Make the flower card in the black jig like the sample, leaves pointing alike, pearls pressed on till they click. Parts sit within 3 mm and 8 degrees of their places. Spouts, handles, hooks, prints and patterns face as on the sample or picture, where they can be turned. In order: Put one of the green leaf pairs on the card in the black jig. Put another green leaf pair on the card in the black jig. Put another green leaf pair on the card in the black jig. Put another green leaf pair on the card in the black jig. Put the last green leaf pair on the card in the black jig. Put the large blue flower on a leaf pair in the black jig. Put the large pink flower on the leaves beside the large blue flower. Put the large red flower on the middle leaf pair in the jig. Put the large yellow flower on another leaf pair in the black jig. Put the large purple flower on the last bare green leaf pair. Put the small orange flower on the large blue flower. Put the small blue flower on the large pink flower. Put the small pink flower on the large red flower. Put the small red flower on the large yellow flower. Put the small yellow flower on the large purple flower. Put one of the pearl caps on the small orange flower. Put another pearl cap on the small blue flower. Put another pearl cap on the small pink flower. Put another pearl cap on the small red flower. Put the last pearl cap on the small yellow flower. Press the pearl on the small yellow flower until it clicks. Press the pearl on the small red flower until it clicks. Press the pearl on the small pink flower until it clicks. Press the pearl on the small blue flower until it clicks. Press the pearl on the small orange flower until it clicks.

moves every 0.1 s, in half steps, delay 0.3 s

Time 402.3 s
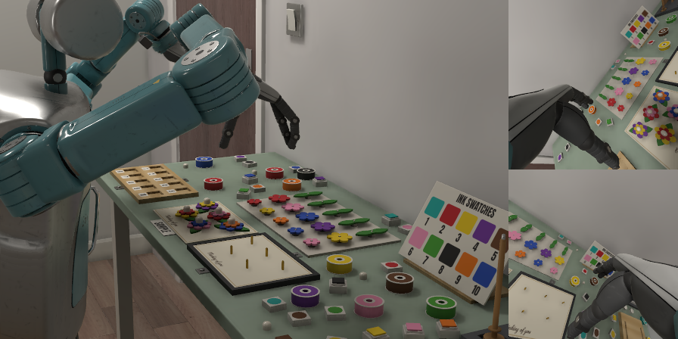C516 R502577582500600500599500514096t515488623i521606624m504606625e489538507 L467578679500600500401500485096t515512623i521394624m504394625e394574706

hold
Lm500502500
Li498500500m500519499
Li496500500m500544485
Li495500500m501555462
Lm502541456
Li498500500m502518469
Lm501504487
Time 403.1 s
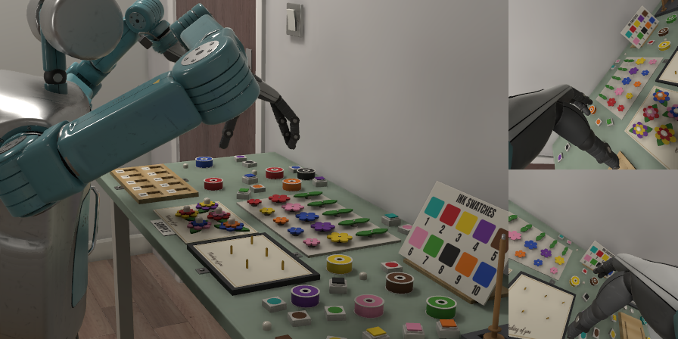C516 R502577582500600500599500514096t515488623i521606624m504606625e489538507 L467578679500600500401500485086t515512623i518395624m504428617e394574706

Lm500501494
Lm500500495
R498494500 L498494500
R498478500e498488500 L498478500e500484498
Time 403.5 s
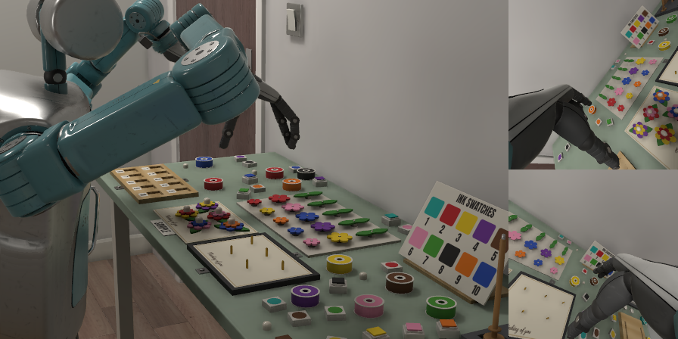C516 R502577582500600500599500514096t515488623i521606624m504606625e489538507 L467578679500600500401500485072t515512623i516395624m506456579e394574706

R496460500500500498500e492474502 L496460500500500498500e498466500
R496446500e488466502 L496446498e496450498
R498452500e490468502 L498454498e498454500
R502464500e490472500 L502464500e496458498
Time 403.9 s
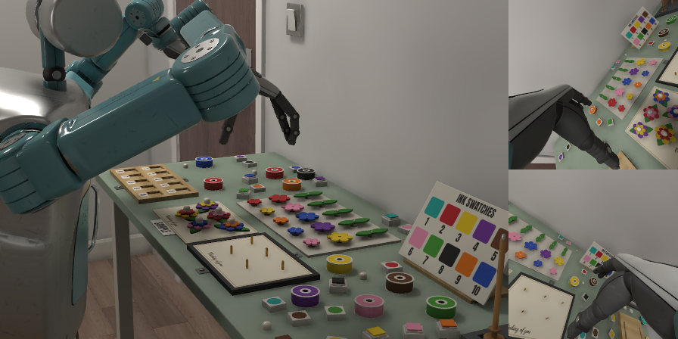C516 R502573582500600500599500514096t515488623i521606624m504606625e489537507 L466575679500600500401500485072t515512623i516394624m506456574e394573706

R502470500e492472500 L502468502e494462498
R500466500e490470500 L500466500e494458498
R502468500e492472500 L502466500e494458498
R504476500e494476500 L504476500e494464498
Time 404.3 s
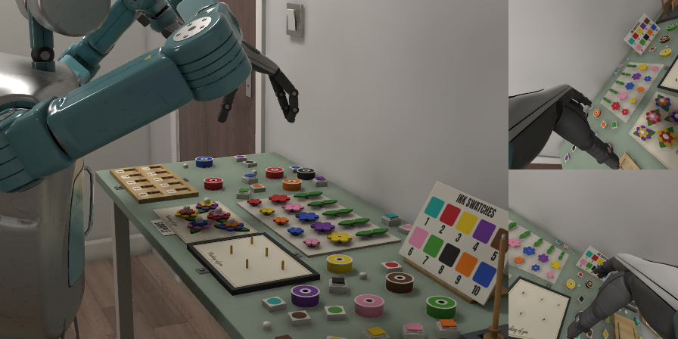C516 R502564582501600500599499514096t515488623i521606624m504606625e486530507 L466565679501600500401501485072t515512623i516394624m506456574e394563706

R504490500500500502500e498486498 L504488500500500502500e494476498
Le498492498
hold
hold
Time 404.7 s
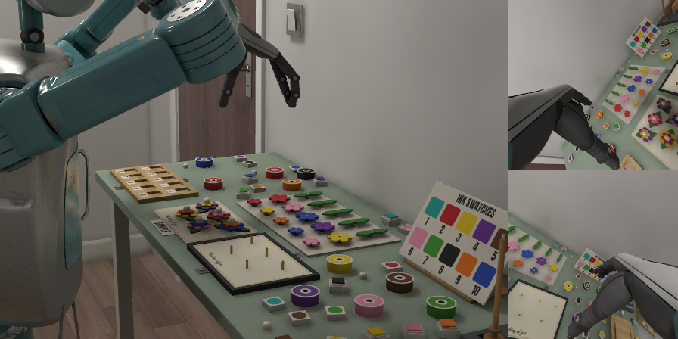C516 R502558582501600500599499514096t515488623i521606624m504606625e484524507 L467559679501600500401500485072t515512623i516394624m506456574e392555706

hold
hold
B501502496
B505510483
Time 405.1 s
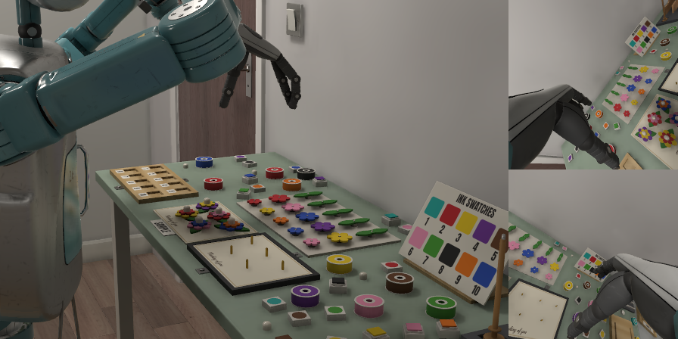C516 R502559582500600500599500514096t515488623i521606624m504606625e485524507 L467560679500600500401500485072t515512623i516394624m506456574e392554706

B511521466
B516530451
B519534443
B519533443
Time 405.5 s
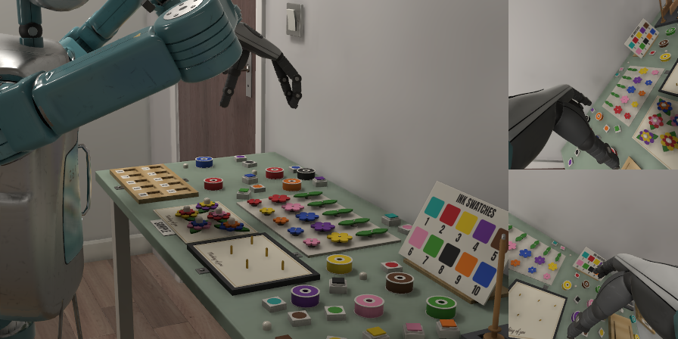C516 R503558581500600500599500511096t515488623i521606624m504606625e484524506 L471559678500600500401500489072t515512623i516394624m506456574e395554707

B516528452
B510519468
R498498500 B504508487
L496498498
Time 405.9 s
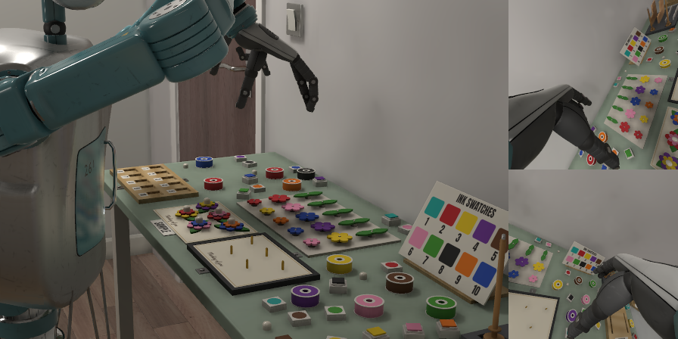C516 R511558576500600500600500494096t515488623i521606624m504606625e479524506 L495560678500600500400500505072t515512623i516394624m506456574e424553718

hold
hold
hold
hold
